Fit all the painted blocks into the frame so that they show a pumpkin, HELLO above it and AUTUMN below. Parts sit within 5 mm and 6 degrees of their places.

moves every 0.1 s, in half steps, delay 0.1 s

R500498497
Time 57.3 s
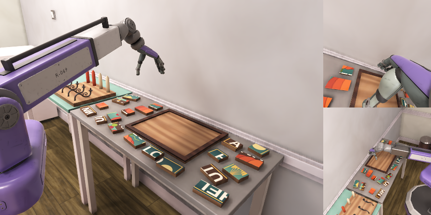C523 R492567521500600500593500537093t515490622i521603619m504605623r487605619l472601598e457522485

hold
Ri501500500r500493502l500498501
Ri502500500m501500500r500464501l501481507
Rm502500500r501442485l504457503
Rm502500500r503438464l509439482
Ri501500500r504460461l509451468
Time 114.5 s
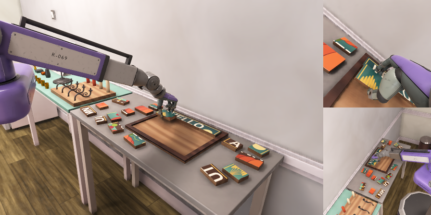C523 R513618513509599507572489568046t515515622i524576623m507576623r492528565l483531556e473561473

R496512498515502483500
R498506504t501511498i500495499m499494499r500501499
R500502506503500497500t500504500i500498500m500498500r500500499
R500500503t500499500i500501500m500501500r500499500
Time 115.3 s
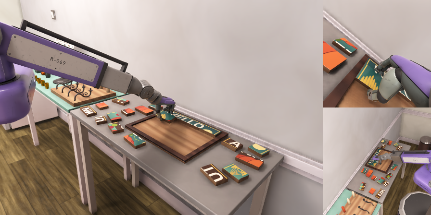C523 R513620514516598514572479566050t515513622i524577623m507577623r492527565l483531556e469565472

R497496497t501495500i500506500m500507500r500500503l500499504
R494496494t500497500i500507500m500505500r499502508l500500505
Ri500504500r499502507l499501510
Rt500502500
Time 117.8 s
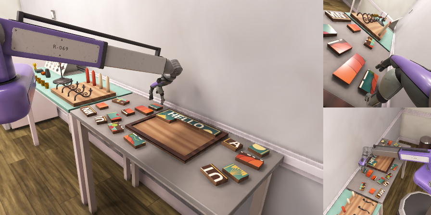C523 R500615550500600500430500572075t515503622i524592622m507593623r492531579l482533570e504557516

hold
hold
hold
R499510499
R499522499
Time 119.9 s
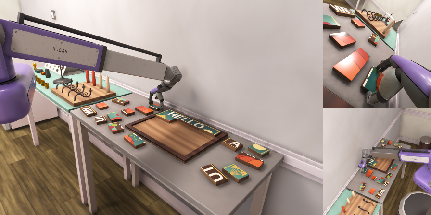C523 R499623550500600500429500571062t515507622i524585623m506585623r492529572l483531563e504565517

R499474499r500499496l501500496
R502456496500504500500
R503444492500510500500r500499496l500500498
R507442485500522500500r500500496l500500498
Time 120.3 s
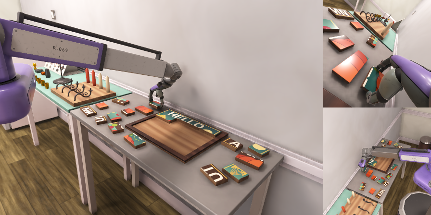C523 R500618550500600500430500572062t515507622i524585623m506585623r492528569l484531559e504561517

R510448476500538500500
R515458466500552500500
R518472461500564500500r500500497
R519486457500570500500
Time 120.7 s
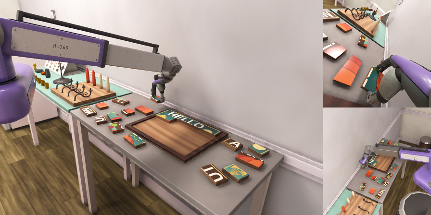C523 R503608545499600500457500590062t515507622i524585623m506585623r492528566l484531557e500552505

R521494455501574499500
R521496455501572499500
R521496455500572497500
R522498457499572499500
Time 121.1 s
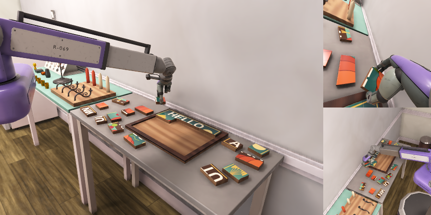C523 R507608536499600500504500600062t515507622i524585623m506585623r492528565l484531556e491551493

R521498455499574499500
R521498455500572500500
R521498455500572497500
R522498457500574497500
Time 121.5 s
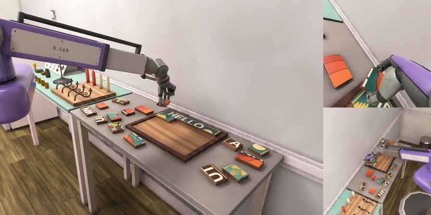C523 R511608528499600500551500586062t515507622i524585623m506585623r492528565l484531556e482550487

R521498455499574499500
R522498457499574499500
R522498457499572499500
R522498457499572499500
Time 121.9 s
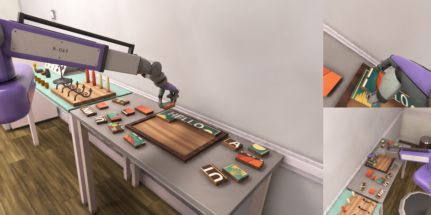C523 R515608520499600500585500552062t515507622i524585623m506585623r492528565l484531556e476550486

R522498457499574499500
R522498457499574499500
R522498457499574499500
R522498457497574500500
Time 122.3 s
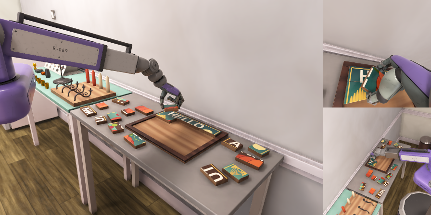C523 R520608512500600501600500506062t515507622i524585623m506585623r492528565l484531556e475550489

R522498457497574500500
R524502455497574500500
R522510454497574500500
R522518457497570500500
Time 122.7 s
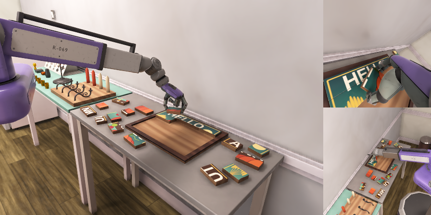C523 R524608504500600501591501459062t515507622i524585623m506585623r492528565l484531556e479551495

R521526461497564500500
R516526468497550500500
R509522478497534500500
R505514487499520501500
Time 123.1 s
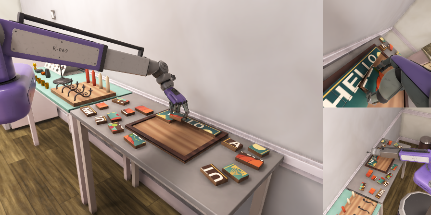C523 R527613498500600500571500430062t515507622i524585623m506585623r492528565l484531556e486556498

R502506493499510501500
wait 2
R499498499
R499500499
R502510496507500507500
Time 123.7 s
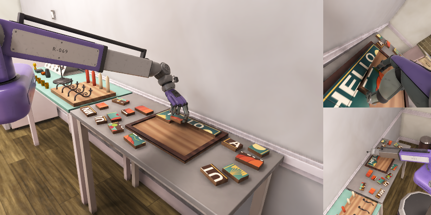C523 R527614497500600500568500427062t515507622i524585623m506585623r492528565l484531556e488557499

R502518493514500517500
R503522492518500522500
R503518492517500517500
R501512499512500510500
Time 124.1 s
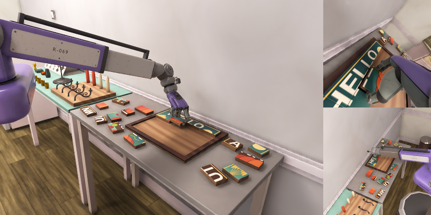C523 R527618497490599508568513427062t515507622i524585623m506585623r492528565l484531556e493557495

R500506503t499509499i499494500m500494499
R498500507t500503500i500498500m500498500r500500499
R498498504t500499500i500501500m500501500r500499500
Rr499500500
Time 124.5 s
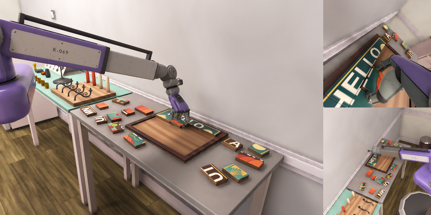C523 R527620498487598512567518428064t515507622i524585623m507586623r492528565l484531556e494557494

Rt500499500i500501500m500501500r500500499
Rt500499500r500500499
Rt500497500i500503500m500503500
R502496496t500495500i500506500m500505500r500500503l500500503
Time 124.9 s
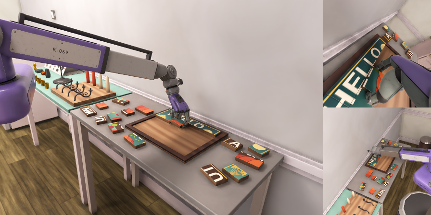C523 R527620498487598512567518428068t515505622i524588623m507588623r492528565l484531557e494557494

R504496493t500497500i500505500m500504500r500501506l499500508
Rt500500499i500502500l499500507
Rr499503507l499501509
Rt500501500r499502505
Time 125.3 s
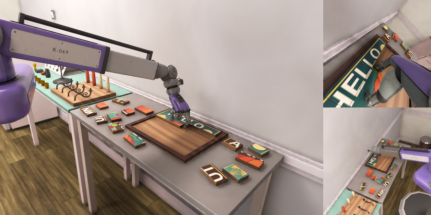C523 R528619497487598512567518428074t515503622i524592622m507591623r492529572l482531564e495557494

Rr499502505l500501505
hold
R499488499r500501502l500501502
R499474499l500501502
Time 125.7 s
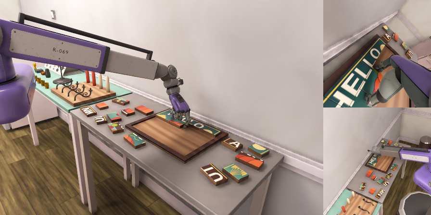C523 R528619497487598512567518428074t515503622i524592622m507591623r491531577l482532569e495557494

R493460498l500501502
R482456495
R456460492499502499500t500497500i500503499m500504500
R425466486496504496500t500493500i500506499m500508500
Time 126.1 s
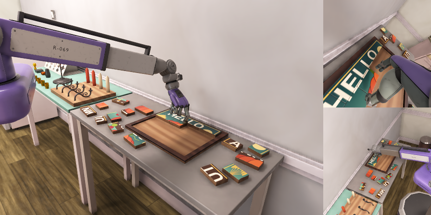C523 R525612497487598512567517428075t515503622i524592622m507592623r491532578l482532570e491551493

R396472481494504494500t500490500i500509498m500510500
R375480479493504493500t500490500i500509497m500510500
R365488477493506493500
R362496477493506493500
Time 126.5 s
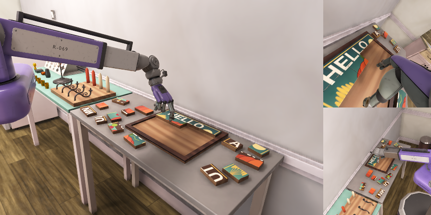C523 R502608493492599508565511425093t515491622i524602620m507604623r491532578l482532570e468548491

R362502477492506494500
R361506476492506494500
R368514477493506496500
R382520480493504496500
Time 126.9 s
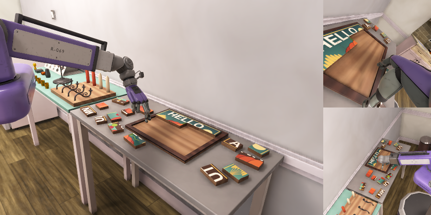C523 R476609489498600503563504422093t515490622i524603619m507605623r491532578l482532570e443549488

R404522484494504497500
R434518489
R463512493499502501500
R486506497
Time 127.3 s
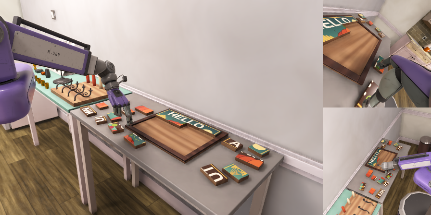C523 R462612487500600500561500421093t515490622i524603619m507605623r491532578l482532570e430552486

hold
R500500497500500500500
hold
hold
hold
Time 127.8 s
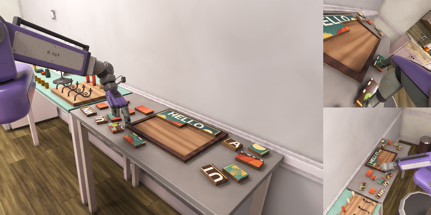C523 R462613487500600500561500421093t515490622i524603619m507605623r491532578l482532570e430552486

hold
R500500500
hold
hold
R501498499
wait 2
B500499500
B502491500
B504476500
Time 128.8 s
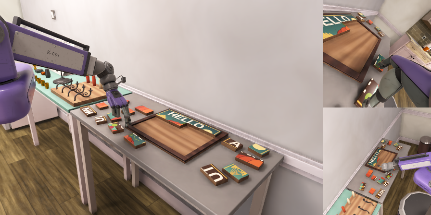C523 R462613487500600500561500421093t515490622i524603619m507605623r491532578l482532570e431553485

B507461500
B509450500
B510447500
B510450500
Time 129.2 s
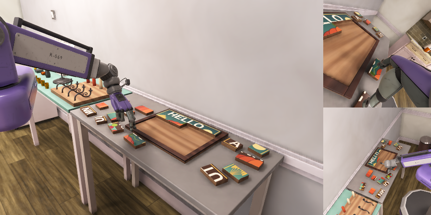C523 R471613472500600500561500421093t515490622i524603619m507605623r491532578l482532570e441552469

B508461500
B504477500
hold
hold
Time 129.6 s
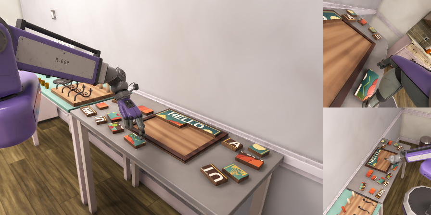C523 R479613460500600500561500421093t515490622i524603619m507605623r491532578l482532570e447553460

hold
hold
hold
R500516497
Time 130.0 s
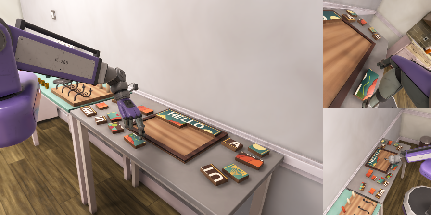C523 R479613460500600500561500421093t515490622i524603619m507605623r491532578l482532570e447553460

R499534499500498500500
R499544499
R500538497t500501500i500499501m500499500
R501530499t500505500i500496502m500495500
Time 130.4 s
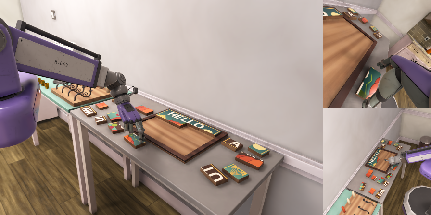C523 R478619460500600500562500421093t515490622i524603619m507605623r491532578l482532570e447559460

R501520499
Ri500496502m500495500
R500502497t500498500i499500500m500495500
Rt500501500m499500500
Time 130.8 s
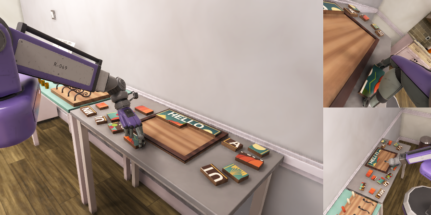C523 R479623460500600500562500421092t515494622i524600620m507600623r491532578l482532570e447561460

Rt500507501i500498501m500498501r500499498l501500500
R500500500t501514502i500495502m500497501r500499496l501499497
Rt501515502i500494502m500494501l502499496
Rt501513501m500494500r500499496
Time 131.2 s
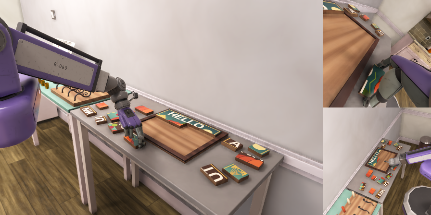C523 R478623460500600500562500421090t515495622i524600620m507600623r492531576l482532568e447561461

Rr500499496l502500496
Rr500499496l501499496
Ri500494502r500499496l501499496
Rt500512502r500499496l501499496
R500492497r500499496l501500496
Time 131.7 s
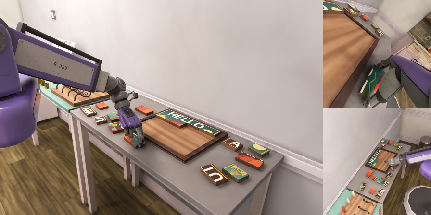C523 R479623460500600500562500421090t515495622i524600620m507599623r492529571l483530562e447561461

R500476497r500499496
R507458502t500513501r500499496l500500498
R518446505r500500496l500500498
R541444514500498500500
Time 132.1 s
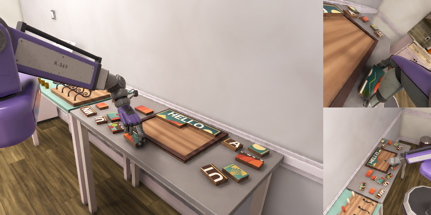C523 R479618461500600500562500421090t515494622i524599621m507599623r492528567l484530558e448555461

R569450523500496500500
R595462533500496500500i499495501r500500497l500501500
R616476541501496499500
R628486544501494499500
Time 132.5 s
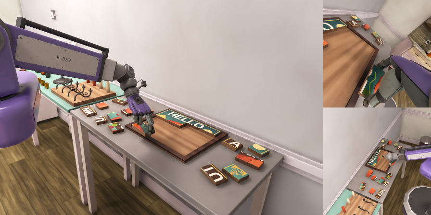C523 R493609466499600500563500423090t515494622i523599620m507599623r492528565l483531556e462550466

R631494544501494499500
R631500544500494497500
R628510544500494497500
R622518544500494497500
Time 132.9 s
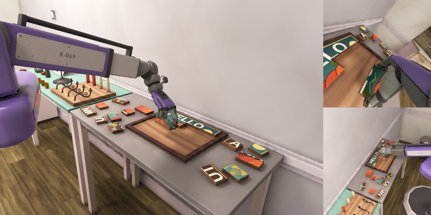C523 R518608475500600500566500425090t515494622i523599620m507599623r492528564l483531556e484551476

R614526541501494499500
R588526529
R560524520501496499500
R532516511
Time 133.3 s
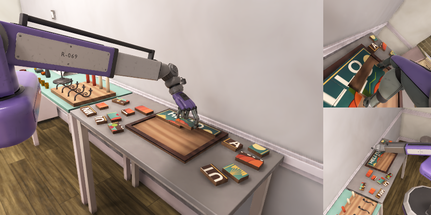C523 R538613482499600500569500427090t515494622i523599620m507599623r492528564l483531556e501556482

R513506505
hold
hold
hold
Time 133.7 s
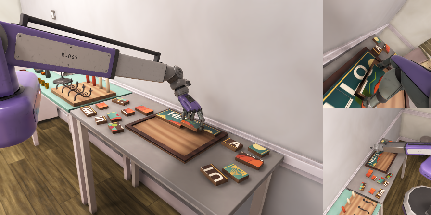C523 R541614483500600500569500428090t515494622i523599620m507599623r492528564l483531556e502557483

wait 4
R499510496506500503500
R502522493513500507500
R503524492517500512500
R504516493515500513500
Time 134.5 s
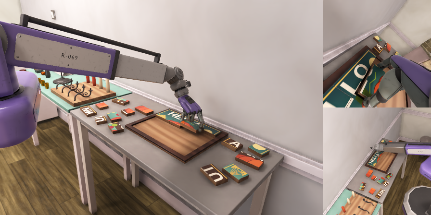C523 R541617483497600505569506428090t515494622i523599620m507599623r492528564l483531556e504558480

R504508499510500510500
R503504503t501510501i500496501m500496500
R503502503t500503500i500499500m500499500r500500499
R503500500t500499500i500501500m500501500r500500501
